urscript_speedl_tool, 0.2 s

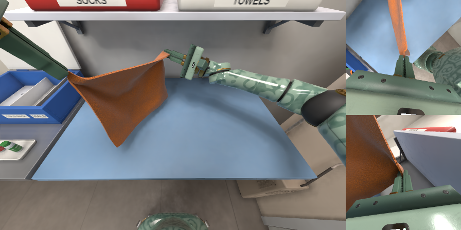R -21 181 452, -93 -23 29, 30 -93 22, 3. L -205 105 192, 25 93 26, 54 9 -84, 3. Base. Head 0 50. Camera 1230, 0 77 64, 100 0 0

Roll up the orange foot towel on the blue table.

speedl(in_tool([-0.093, -0.016, 0.179, -0.24, -0.14, -0.52]), a=5) # right
rq_move(255) # right
speedl(in_tool([-0.012, 0.019, 0.093, 0.09, 0.01, 0.18]), a=5) # left
rq_move(255) # left
set_base([0.000, 0.000, 0.00])
set_head([0.00, 0.00])
